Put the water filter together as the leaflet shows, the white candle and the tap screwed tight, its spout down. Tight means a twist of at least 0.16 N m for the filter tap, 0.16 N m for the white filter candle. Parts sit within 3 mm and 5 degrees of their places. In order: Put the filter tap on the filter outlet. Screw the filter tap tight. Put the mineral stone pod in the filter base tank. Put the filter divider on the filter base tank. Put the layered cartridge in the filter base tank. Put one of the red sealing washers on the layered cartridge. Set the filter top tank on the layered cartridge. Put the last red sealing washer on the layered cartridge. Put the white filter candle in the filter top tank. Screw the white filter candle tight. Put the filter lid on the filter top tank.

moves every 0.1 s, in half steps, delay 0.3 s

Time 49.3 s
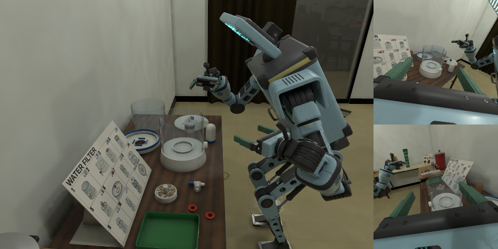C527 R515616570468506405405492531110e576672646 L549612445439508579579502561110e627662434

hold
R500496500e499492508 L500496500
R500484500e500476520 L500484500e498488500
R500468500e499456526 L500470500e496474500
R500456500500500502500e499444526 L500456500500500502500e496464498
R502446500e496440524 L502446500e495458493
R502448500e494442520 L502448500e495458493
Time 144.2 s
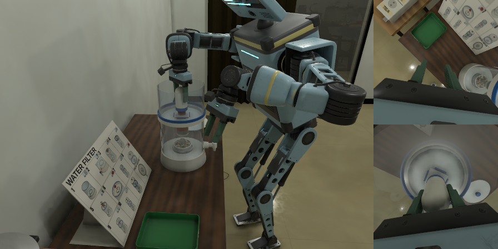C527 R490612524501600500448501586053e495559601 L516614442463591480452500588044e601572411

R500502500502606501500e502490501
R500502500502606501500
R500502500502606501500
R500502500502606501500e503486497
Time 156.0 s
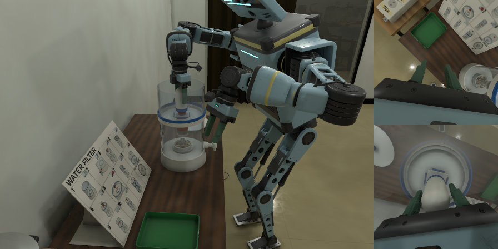C527 R490613524500600500551500414065e496551601 L516614442463591480452500588044e601572411

R500500500500396500500
R500500500500396500500
R500502500503396499500e498510499
R500500500500396500500
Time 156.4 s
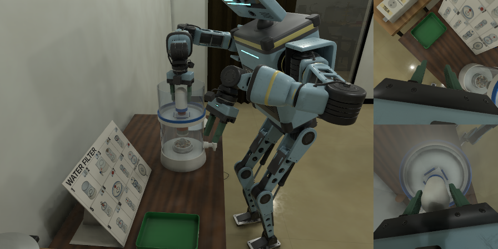C527 R490613524500600499594500466065e496554601 L516614442463591480452500588044e601572411

R500500500500396500500
R500500500500396500500e500506500
R500500500500396500500
R500500500500394500500
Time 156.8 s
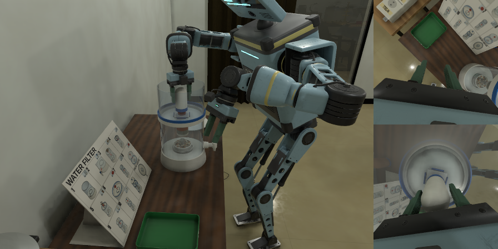C527 R490613524500600500587500550065e495556601 L516614442463591480452500588044e601572411

R500502500500394500500e498508499
R500500500500396500500
R500500500500396500500
R500500500500396500500e499506502
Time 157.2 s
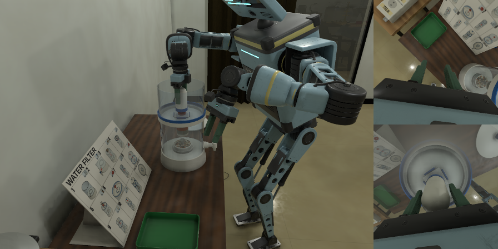C527 R490613524500600500535500594065e495558601 L516614442463591480452500588044e601572411

R500500500500396500500
R500500500500396500500
R500500500501396498500e500506496
R500500500500404500500
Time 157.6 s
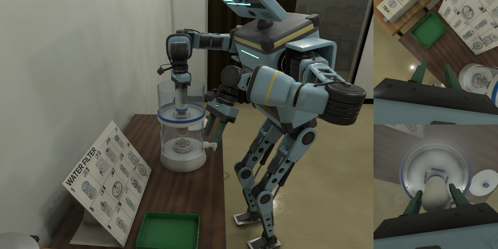C527 R490613524500600500451500587065e495560601 L516614442463591480452500588044e601572411

R500500500500440500500
R500502500500478500500
hold
R500500500500500500460
